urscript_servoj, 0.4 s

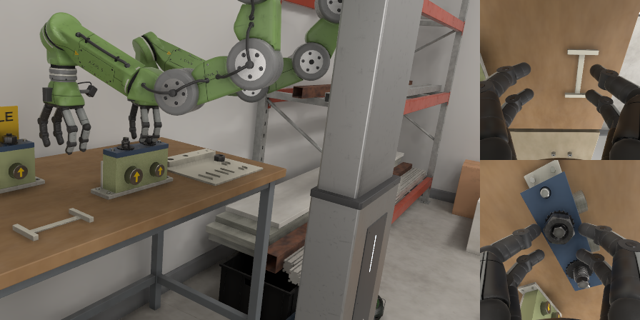R joints -31 19 33 59 126 140 -2, 517 72 143, 1 2 -100, -94 35 0, 44, tips 18 -30 146, 18 30 146, -18 29 146, -18 -29 147. L joints 21 -5 59 61 115 154 95, 487 353 163, -1 0 -100, -100 -1 1, 70, tips 18 43 146, 18 -43 146, -18 -43 146, -18 43 147. Torso joints 832. Base. Camera -428 957 426, 54 -80 -25, -81 -58 9
servoj([-0.5469, 0.3229, 0.5781, 1.0218, 2.2067, 2.4510, -0.0362]) # right
rq_move(167) # right
set_thumb([0.018, -0.030, 0.146]) # right
set_index([0.018, 0.030, 0.146]) # right
set_middle([-0.018, 0.029, 0.146]) # right
set_ring([-0.018, -0.029, 0.147]) # right
servoj([0.3623, -0.0892, 1.0219, 1.0705, 2.0069, 2.6823, 1.6567]) # left
rq_move(114) # left
set_thumb([0.018, 0.043, 0.146]) # left
set_index([0.018, -0.043, 0.146]) # left
set_middle([-0.018, -0.043, 0.146]) # left
set_ring([-0.018, 0.043, 0.147]) # left
set_torso([0.832])
set_base([0.000, 0.000, 0.0000])

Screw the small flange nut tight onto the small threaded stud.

servoj([-0.5555, 0.2142, 0.7652, 0.9209, 2.2289, 2.4315, -0.9290]) # right
rq_move(166) # right
set_ring([-0.018, -0.029, 0.146]) # right
set_ring([-0.018, 0.044, 0.147]) # left
set_base([0.000, 0.000, -0.0001])
